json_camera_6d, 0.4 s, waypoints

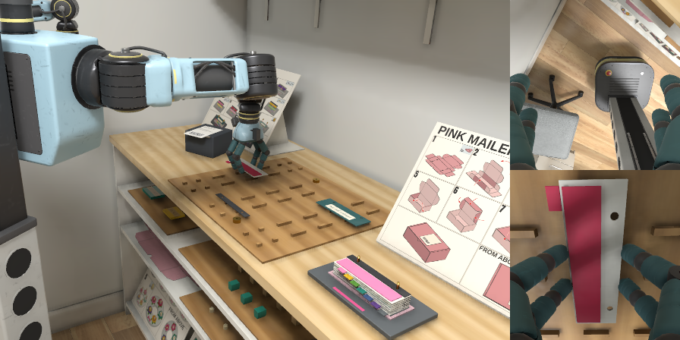R -22 -13 1404, -4 93 36, 85 -16 50, 45, tips 19 -31 130, 19 30 131, -19 31 131, -19 -30 131. L -527 -237 1387, -4 93 36, 92 17 -35, 112, tips 19 66 131, 19 -66 131, -19 -66 131, -19 66 131. Base. Camera 538, 4 -93 -36
{"right": {"position": [-0.022, -0.013, 1.404], "rotation": [-0.526, -0.321, 0.788, 0.850, -0.159, 0.503], "gripper": 0.045, "thumb": [0.019, -0.031, 0.130], "index": [0.019, 0.030, 0.131], "middle": [-0.019, 0.031, 0.131], "ring": [-0.019, -0.030, 0.131]}, "left": {"position": [-0.527, -0.237, 1.387], "rotation": [0.393, -0.317, 0.863, 0.919, 0.174, -0.354], "gripper": 0.112, "thumb": [0.019, 0.066, 0.131], "index": [0.019, -0.066, 0.131], "middle": [-0.019, -0.066, 0.131], "ring": [-0.019, 0.066, 0.131]}, "base": [0.000, 0.000, 0.000]}

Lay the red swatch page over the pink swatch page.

{"right": {"position": [0.013, -0.071, 1.322], "rotation": [-0.555, -0.317, 0.769, 0.831, -0.172, 0.529], "gripper": 0.030, "thumb": [0.019, -0.028, 0.130], "index": [0.019, 0.026, 0.131], "middle": [-0.019, 0.026, 0.130], "ring": [-0.019, -0.026, 0.130]}, "left": {"position": [-0.527, -0.237, 1.386], "rotation": [0.393, -0.318, 0.863, 0.919, 0.175, -0.354], "gripper": 0.112, "thumb": [0.019, 0.066, 0.131], "index": [0.019, -0.066, 0.131], "middle": [-0.019, -0.066, 0.131], "ring": [-0.019, 0.066, 0.131]}, "base": [0.000, 0.000, 0.000]}
